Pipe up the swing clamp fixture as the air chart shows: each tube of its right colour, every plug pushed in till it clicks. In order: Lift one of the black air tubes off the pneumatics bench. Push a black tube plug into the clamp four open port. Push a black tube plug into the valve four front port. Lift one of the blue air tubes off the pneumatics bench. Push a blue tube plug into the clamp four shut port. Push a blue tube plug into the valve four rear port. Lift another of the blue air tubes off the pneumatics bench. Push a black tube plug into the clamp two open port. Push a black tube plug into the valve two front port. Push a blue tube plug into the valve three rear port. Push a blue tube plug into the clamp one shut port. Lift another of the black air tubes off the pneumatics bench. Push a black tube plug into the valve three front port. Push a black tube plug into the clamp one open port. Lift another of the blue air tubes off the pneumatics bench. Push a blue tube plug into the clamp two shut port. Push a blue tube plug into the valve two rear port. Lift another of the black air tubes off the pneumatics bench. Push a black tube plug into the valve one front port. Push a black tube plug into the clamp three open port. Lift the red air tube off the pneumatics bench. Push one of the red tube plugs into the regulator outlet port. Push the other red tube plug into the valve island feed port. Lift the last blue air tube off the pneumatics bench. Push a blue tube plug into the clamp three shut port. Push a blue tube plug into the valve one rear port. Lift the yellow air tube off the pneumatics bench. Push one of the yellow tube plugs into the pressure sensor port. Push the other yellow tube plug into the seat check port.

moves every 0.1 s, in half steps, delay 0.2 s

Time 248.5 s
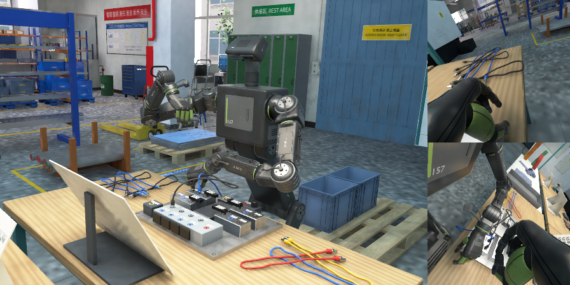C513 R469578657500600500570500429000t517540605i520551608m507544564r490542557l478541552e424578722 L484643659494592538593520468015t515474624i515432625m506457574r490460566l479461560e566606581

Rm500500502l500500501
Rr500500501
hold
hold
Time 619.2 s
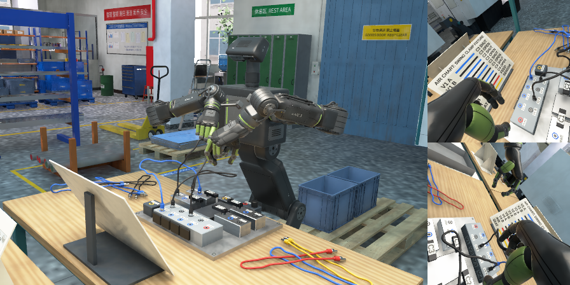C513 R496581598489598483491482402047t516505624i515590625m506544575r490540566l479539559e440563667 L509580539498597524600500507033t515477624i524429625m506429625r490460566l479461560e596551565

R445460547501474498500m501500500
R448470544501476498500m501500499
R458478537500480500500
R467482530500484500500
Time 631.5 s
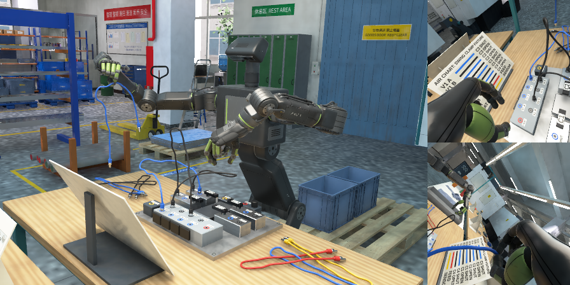C513 R400534643514574434549437440000t518536607i519552609m507545563r490543556l478542551e421561726 L508580539498597524600500507033t515477624i524429625m506429625r490460566l479461560e596551565

hold
B501505500
B503516499
B505529499
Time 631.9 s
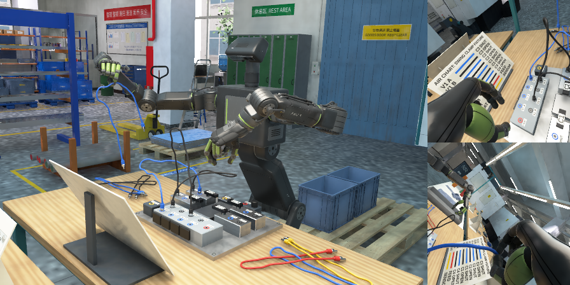C513 R400534643514574434549437440000t518536607i519552609m507545563r490543556l478542551e421561725 L508579539498597524600500507033t515477624i524429625m506429625r490460566l479461560e597551564

B507541499
B508549499
B509552498
B509549498
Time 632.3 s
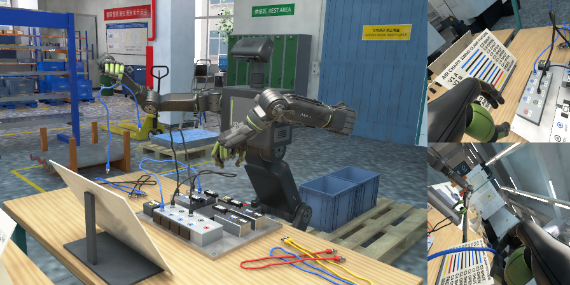C513 R410534629514574434549437440000t518536607i519552609m507545563r490543556l478542551e431561712 L518580525498597524600500507033t515477624i524429625m506429625r490460566l479461560e606551550

B507543498
B505533498
B504521499
hold
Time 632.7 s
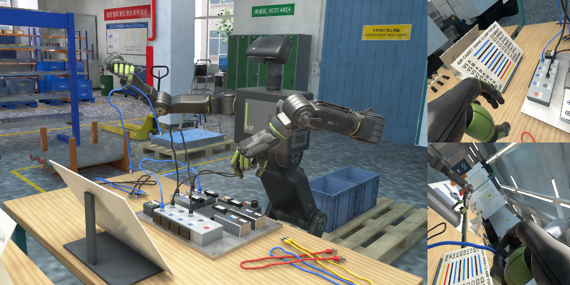C513 R422534613513574434549437439000t518536607i519552609m507545563r490543556l478542551e442561698 L529580508498597524600500506033t515477624i524429625m506429625r490460566l479461560e616551534

hold
hold
hold
hold
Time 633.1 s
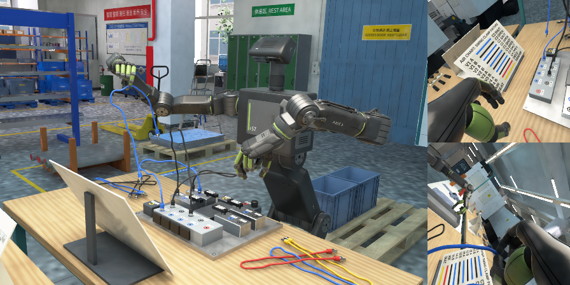C513 R421534614513574434548437439000t518536607i519552609m507545563r490543556l478542551e443561696 L528579509498597524600500506033t515477624i524429625m506429625r490460566l479461560e617551533

hold
hold
hold
hold
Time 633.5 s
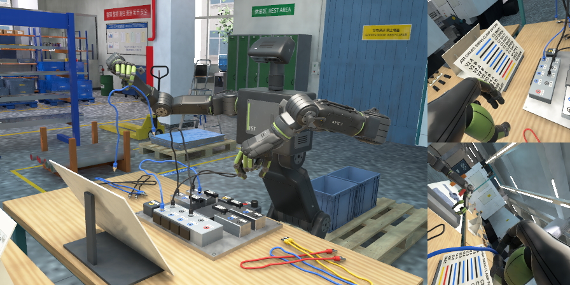C513 R422534613513574434549437439000t518536607i519552609m507545563r490543556l478542551e443561696 L529580508498597524600500507033t515477624i524429625m506429625r490460566l479461560e617551533

hold
hold
hold
hold
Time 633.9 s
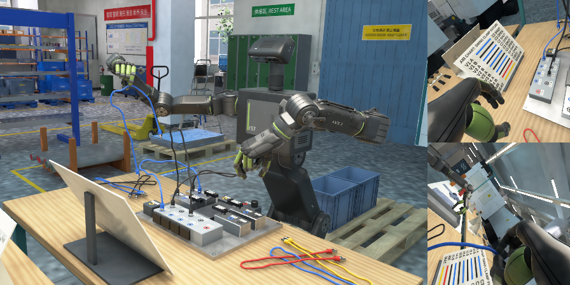C513 R421534613513574434549437439000t518536607i519552609m507545563r490543556l478542551e443561696 L529580508498597524600500506033t515477624i524429625m506429625r490460566l479461560e617551533

hold
hold
hold
hold
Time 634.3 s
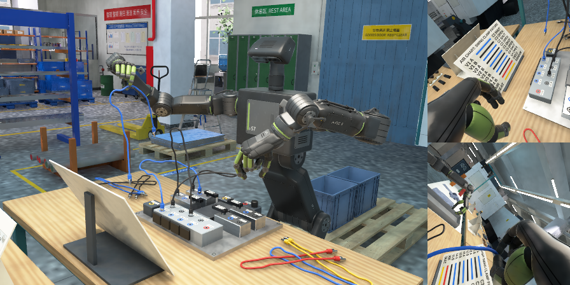C513 R421534613513574434549437439000t518536607i519552609m507545563r490543556l478542551e443561696 L529580508498597524600500506033t515477624i524429625m506429625r490460566l479461560e617551533

hold
hold
hold
hold
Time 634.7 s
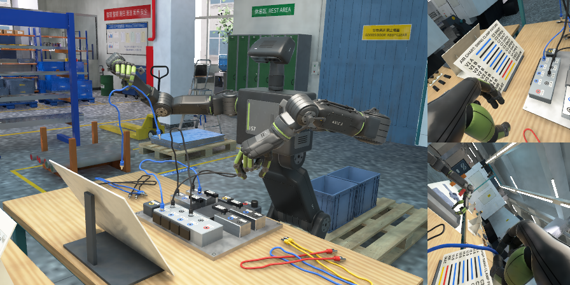C513 R421534613513574434549437439000t518536607i519552609m507545563r490543556l478542551e443561696 L529580508498597524600500506033t515477624i524429625m506429625r490460566l479461560e617551533

hold
hold
hold
hold
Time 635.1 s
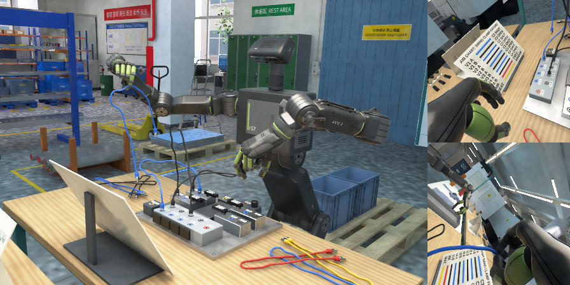C513 R421534613513574434549437439000t518536607i519552609m507545563r490543556l478542551e443561696 L529580508498597524600500506033t515477624i524429625m506429625r490460566l479461560e617551533

hold
hold
hold
hold
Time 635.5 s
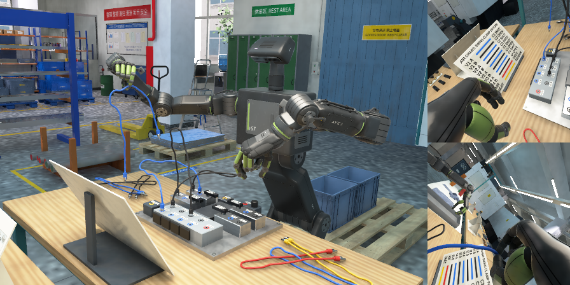C513 R421534613513574434549437439000t518536607i519552609m507545563r490543556l478542551e443561696 L529580508498597524600500506033t515477624i524429625m506429625r490460566l479461560e617551533

hold
hold
hold
hold
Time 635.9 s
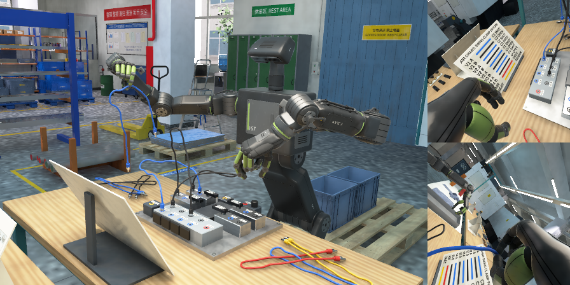C513 R421534613513574434549437439000t518536607i519552609m507545563r490543556l478542551e443561696 L529580508498597524600500506033t515477624i524429625m506429625r490460566l479461560e617551533

hold
hold
hold
hold
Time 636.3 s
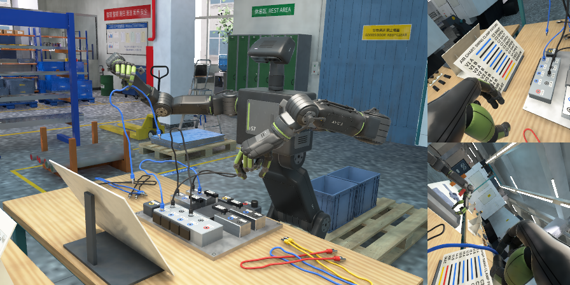C513 R421534613513574434549437439000t518536607i519552609m507545563r490543556l478542551e443561696 L529580508498597524600500506033t515477624i524429625m506429625r490460566l479461560e617551533

hold
hold
hold
hold
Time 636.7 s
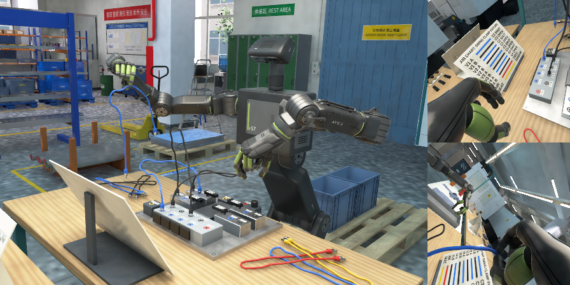C513 R421534613513574434549437439000t518536607i519552609m507545563r490543556l478542551e443561696 L529580508498597524600500506033t515477624i524429625m506429625r490460566l479461560e617551533

hold
hold
hold
hold
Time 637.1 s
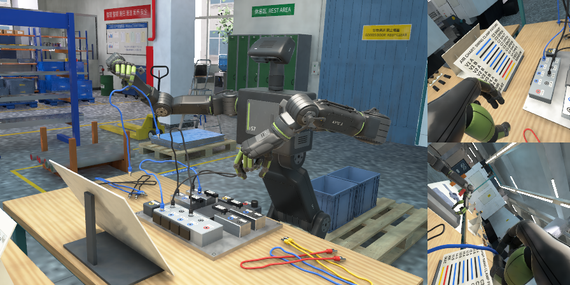C513 R421534613513574434549437439000t518536607i519552609m507545563r490543556l478542551e443561696 L529580508498597524600500506033t515477624i524429625m506429625r490460566l479461560e617551533

hold
hold
hold
hold
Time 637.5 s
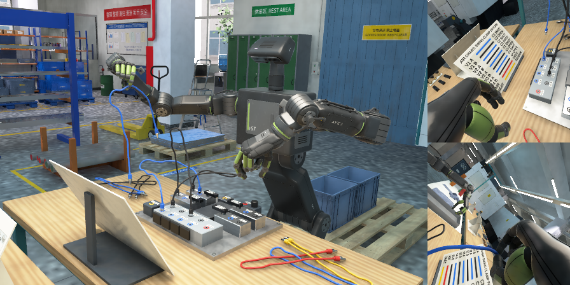C513 R421534613513574434549437439000t518536607i519552609m507545563r490543556l478542551e443561696 L529580508498597524600500506033t515477624i524429625m506429625r490460566l479461560e617551533

hold
hold
hold
hold
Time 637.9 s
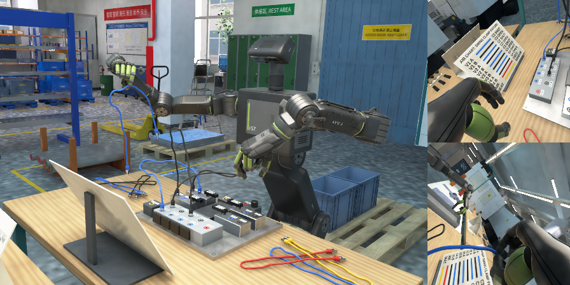C513 R421534613513574434549437439000t518536607i519552609m507545563r490543556l478542551e443561696 L529580508498597524600500506033t515477624i524429625m506429625r490460566l479461560e617551533

hold
hold
hold
hold
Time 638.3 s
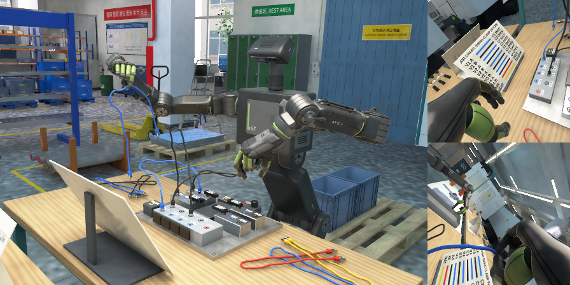C513 R421534613513574434549437439000t518536607i519552609m507545563r490543556l478542551e443561696 L529580508498597524600500506033t515477624i524429625m506429625r490460566l479461560e617551533

R501498496
R501498492
R501496486
R502496479499498502500 L499500502t500501500i500499500m500499500
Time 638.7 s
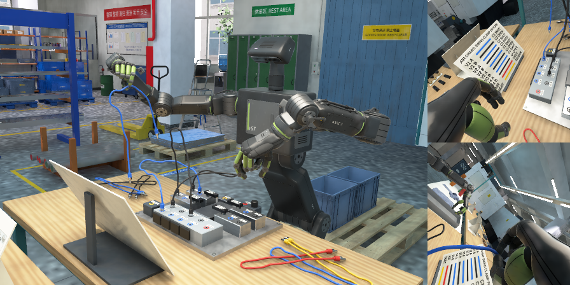C513 R421534612513574434549437439000t518536607i519552609m507545563r490543556l478542551e443561695 L529580508498597524600500506033t515477624i524429625m506429625r490460566l479461560e617551533

R502498473 L484506507
R502498468502498501500 L469514514
R504496463 L453520522500496500500
R505496459499498502500 L441524524500492500500
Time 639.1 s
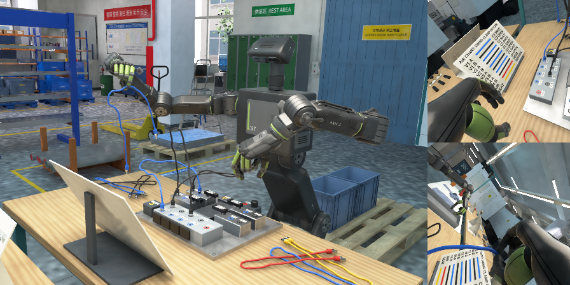C513 R421534606514574434550438440000t518536607i519552609m507545563r490543556l478542551e443559689 L525581509498597524600500507034t515478624i524429625m506429625r490460566l479461560e615552532

R510498452499498502500 L439524526498492499500
R514496447499498502500 L440526528497492501500
R517496444499498502500 L440526528499490502500
R522496444501498503500 L439526526499490502500e458500497
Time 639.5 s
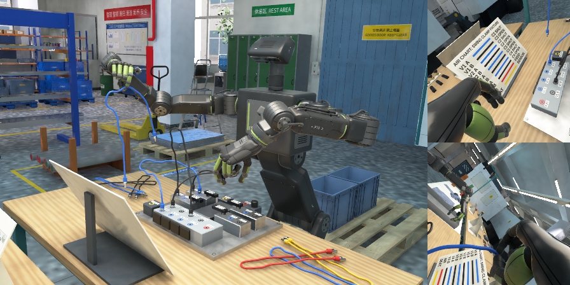C513 R423534595514574435551438441000t518536607i519552609m507545563r490543556l478542551e443557680 L512587515497597524599500512035t515478624i524428625m506428625r490460566l479461560e607553531

R526496444501498503500 L439526526498492499500
R531496443499498502500 L438526527498492499500
R534502445500496500500 L438528527499490502500
R539496444 L438524527499490502500
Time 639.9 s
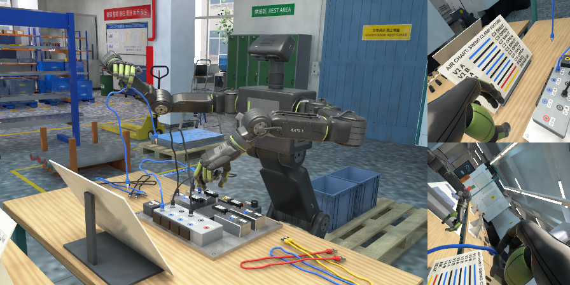C513 R428534582514575436554439441000t518536607i519552609m507545563r490543556l478542551e444555672 L498594520496597523598499519035t515478624i524428625m506428625r490460566l479461560e597553530

R543496444499498502500 L440526526498490499500
R548496443501498503500 L440526526497490501500
R550498442501498503500 L439524526497492501500e441502509
R554498444499496502500e516490459 L438524527499492502500e438500510
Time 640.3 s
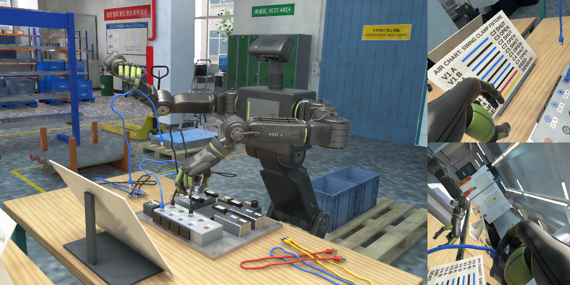C513 R438534567515576437556440442000t518536607i519552609m507545563r490543556l478542551e447554663 L482601526494597522596500527035t515478624i524428625m506428625r490460566l479461560e586555531

R554498450 L440522526499492502500
R552496456499498502500 L445522526498492499500
R547494461 L453516521
R542498465500498500500 L466516517
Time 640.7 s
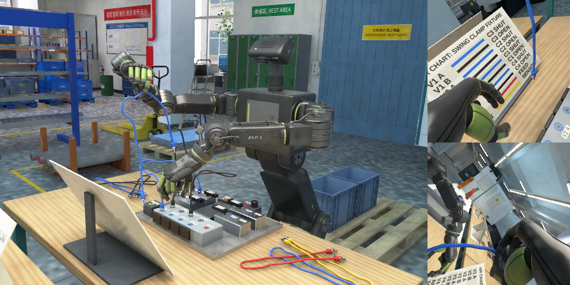C513 R449534556516576437558441444000t518536607i519552609m507545563r490543556l478542551e450553655 L469606531493597521595500533035t515478624i524428625m506428625r490460566l479461560e574556534

R537500471 L482508508
R533498476 L496500505
R525498484499500502500
R519498490
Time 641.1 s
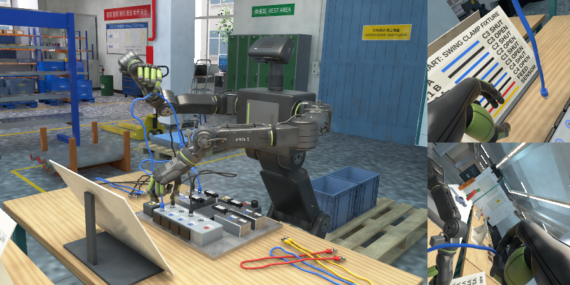C513 R455534550516576437558441444000t518536607i519552609m507545563r490543556l478542551e452553650 L465608533493597521594500533035t515478624i524428625m506428625r490460566l479461560e568557536

R510498495
hold
hold
hold
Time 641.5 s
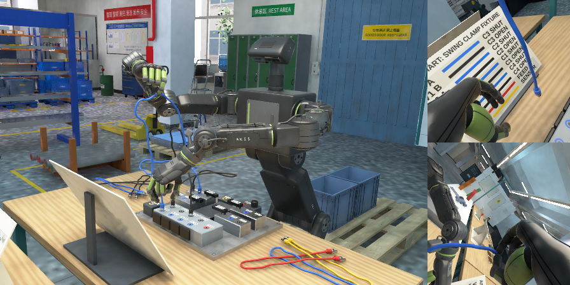C513 R457534548516576437559441444000t518536607i519552609m507545563r490543556l478542551e453553649 L465608533493597521594500533035t515478624i524428625m506428625r490460566l479461560e569557536

hold
hold
R502496505 L504498501
R504498506
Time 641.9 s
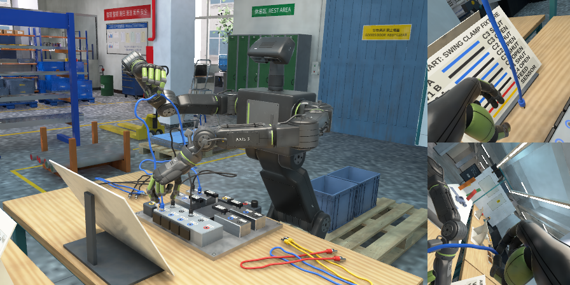C513 R457534548516576437559441444000t518536607i519552609m507545563r490543556l478542551e453553649 L465608533493597521594500533035t515478624i524428625m506428625r490460566l479461560e569557536

hold
hold
hold
hold
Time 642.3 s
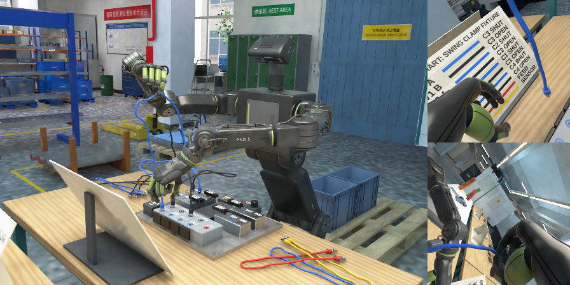C513 R457534548516576437558441444000t518536607i519552609m507545563r490543556l478542551e453553649 L466608532493597521594500533035t515478624i524428625m506428625r490460566l479461560e569557536

hold
hold
hold
hold
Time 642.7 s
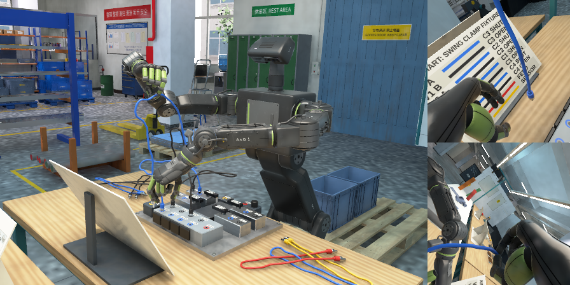C513 R457534548516576437558441444000t518536607i519552609m507545563r490543556l478542551e453553649 L466608532493597521594500533035t515478624i524428625m506428625r490460566l479461560e569557536

hold
hold
hold
hold
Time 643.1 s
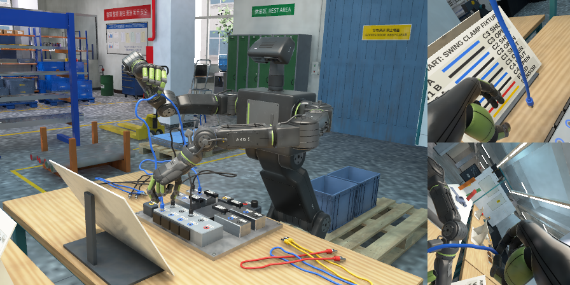C513 R457534548516576437559441444000t518536607i519552609m507545563r490543556l478542551e453553649 L466608532493597521594500533035t515478624i524428625m506428625r490460566l479461560e569557536

hold
hold
hold
hold
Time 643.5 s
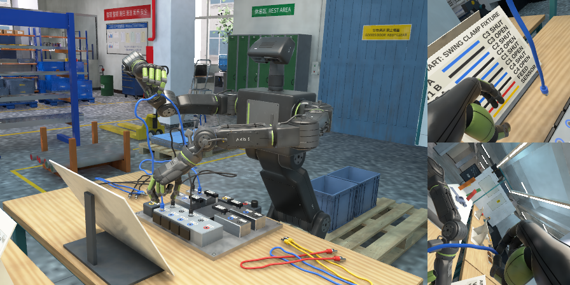C513 R457534548516576437559441444000t518536607i519552609m507545563r490543556l478542551e453553649 L466608532493597521594500533035t515478624i524428625m506428625r490460566l479461560e569557536

hold
hold
hold
hold
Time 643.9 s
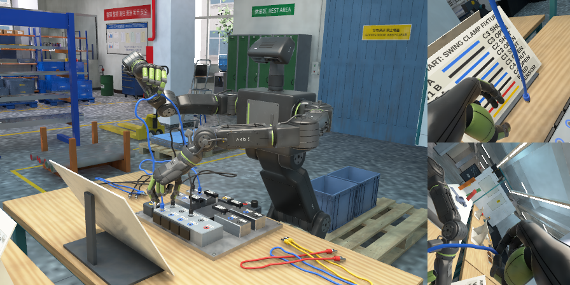C513 R457534548516576437559441444000t518536607i519552609m507545563r490543556l478542551e453553649 L466608532493597521594500533035t515478624i524428625m506428625r490460566l479461560e569557536

hold
hold
hold
hold
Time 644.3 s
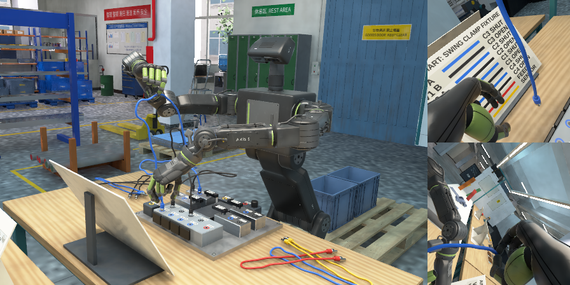C513 R457534548516576437559441444000t518536607i519552609m507545563r490543556l478542551e453553649 L466608532493597521594500533035t515478624i524428625m506428625r490460566l479461560e569557536

hold
hold
hold
hold
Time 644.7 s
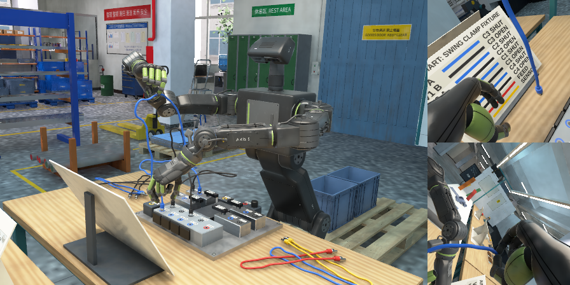C513 R457534548516576437559441444000t518536607i519552609m507545563r490543556l478542551e453553649 L466608532493597521594500533035t515478624i524428625m506428625r490460566l479461560e569557536

hold
hold
hold
hold
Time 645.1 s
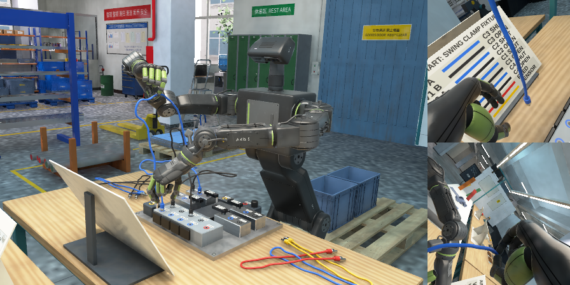C513 R457534548516576437559441444000t518536607i519552609m507545563r490543556l478542551e453553649 L466608532493597521594500533035t515478624i524428625m506428625r490460566l479461560e569557536

hold
hold
hold
hold
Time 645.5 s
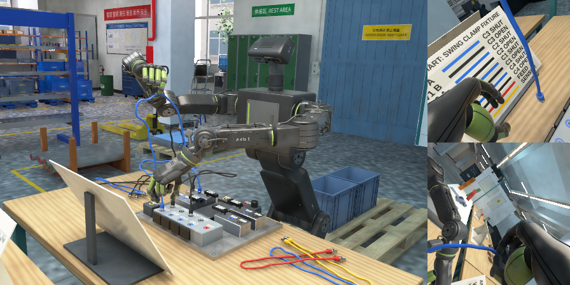C513 R457534548516576437559441444000t518536607i519552609m507545563r490543556l478542551e453553649 L466608532493597521594500533035t515478624i524428625m506428625r490460566l479461560e569557536

hold
hold
hold
hold
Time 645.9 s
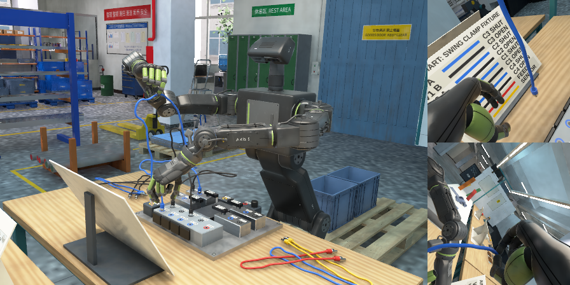C513 R457534548516576437559441444000t518536607i519552609m507545563r490543556l478542551e453553649 L466608532493597521594500533035t515478624i524428625m506428625r490460566l479461560e569557536

hold
hold
hold
hold
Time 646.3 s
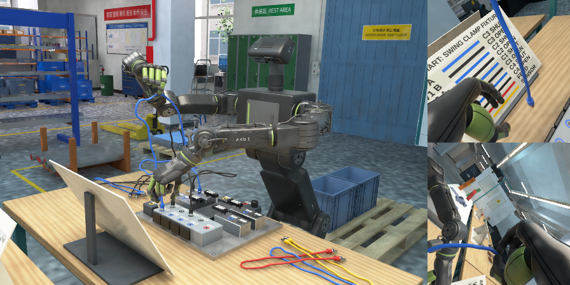C513 R457534548516576437559441444000t518536607i519552609m507545563r490543556l478542551e453553649 L466608532493597521594500533035t515478624i524428625m506428625r490460566l479461560e569557536

hold
hold
hold
hold
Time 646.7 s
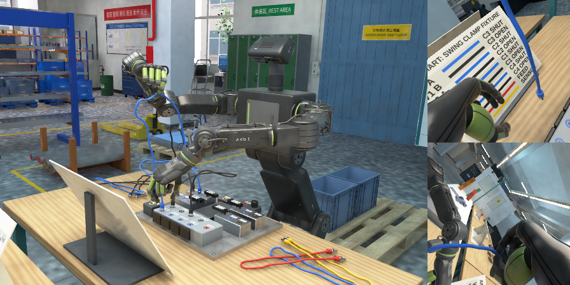C513 R457534548516576437559441444000t518536607i519552609m507545563r490543556l478542551e453553649 L466608532493597521594500533035t515478624i524428625m506428625r490460566l479461560e569557536

hold
hold
hold
hold
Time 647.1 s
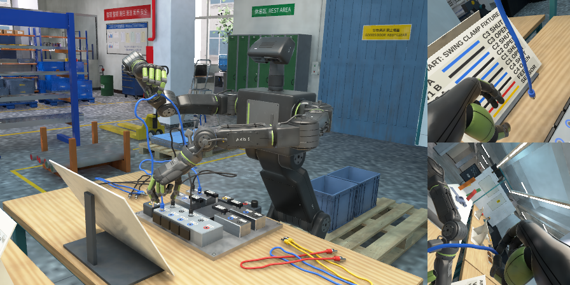C513 R457534548516576437559441444000t518536607i519552609m507545563r490543556l478542551e453553649 L466608532493597521594500533035t515478624i524428625m506428625r490460566l479461560e569557536

hold
hold
hold
hold
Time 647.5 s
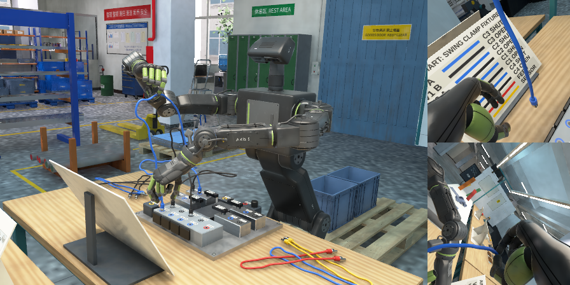C513 R457534548516576437559441444000t518536607i519552609m507545563r490543556l478542551e453553649 L466608532493597521594500533035t515478624i524428625m506428625r490460566l479461560e569557536

hold
hold
hold
hold
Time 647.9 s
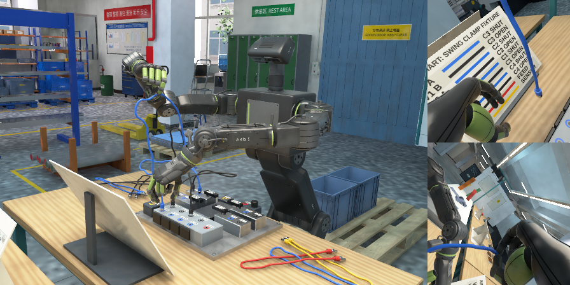C513 R457534548516576437559441444000t518536607i519552609m507545563r490543556l478542551e453553649 L466608532493597521594500533035t515478624i524428625m506428625r490460566l479461560e569557536

hold
hold
hold
hold
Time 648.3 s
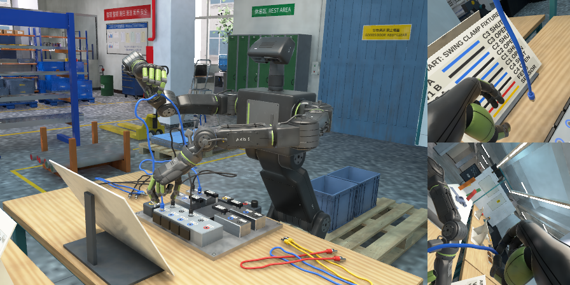C513 R457534548516576437559441444000t518536607i519552609m507545563r490543556l478542551e453553649 L466608532493597521594500533035t515478624i524428625m506428625r490460566l479461560e569557536

hold
hold
hold
hold
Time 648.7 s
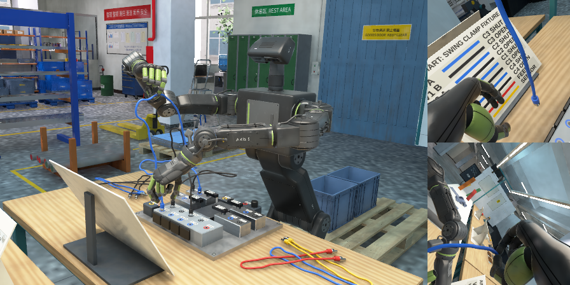C513 R457534548516576437559441444000t518536607i519552609m507545563r490543556l478542551e453553649 L466608532493597521594500533035t515478624i524428625m506428625r490460566l479461560e569557536

hold
hold
hold
hold
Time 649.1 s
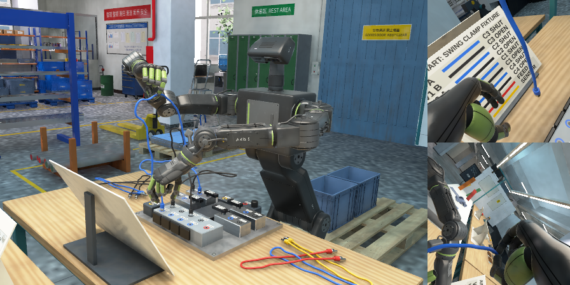C513 R457534548516576437559441444000t518536607i519552609m507545563r490543556l478542551e453553649 L466608532493597521594500533035t515478624i524428625m506428625r490460566l479461560e569557536

hold
hold
hold
hold
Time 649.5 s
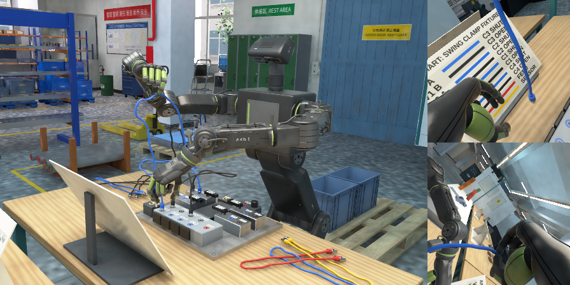C513 R457534548516576437559441444000t518536607i519552609m507545563r490543556l478542551e453553649 L466608532493597521594500533035t515478624i524428625m506428625r490460566l479461560e569557536

hold
hold
hold
hold
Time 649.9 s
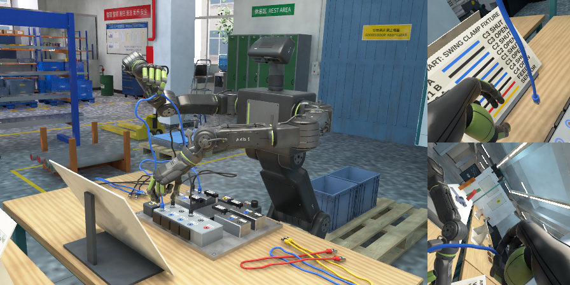C513 R457534548516576437559441444000t518536607i519552609m507545563r490543556l478542551e453553649 L466608532493597521594500533035t515478624i524428625m506428625r490460566l479461560e569557536

hold
hold
hold
hold
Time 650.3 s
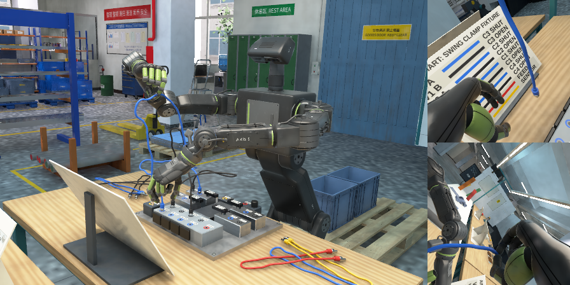C513 R457534548516576437559441444000t518536607i519552609m507545563r490543556l478542551e453553649 L466608532493597521594500533035t515478624i524428625m506428625r490460566l479461560e569557536

hold
hold
hold
hold
